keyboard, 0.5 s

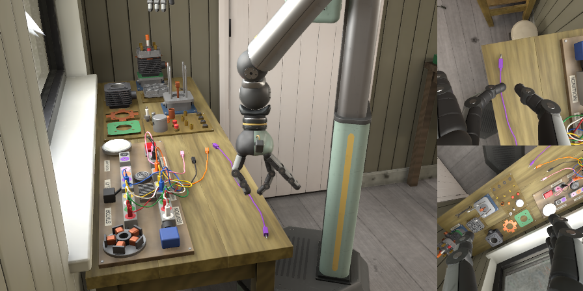R -187 231 1641, 0 100 0, -24 0 -97, 126, tips 0 -75 145, 23 74 147, 0 74 147, -23 74 147. L 83 585 992, -1 95 -31, -100 0 2, 14, tips 0 17 145, 23 -103 129, 0 -15 147, -23 -103 129. Base. Camera 686, 0 43 90, 100 1 0

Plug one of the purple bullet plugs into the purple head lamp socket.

L> d25 f25 s24
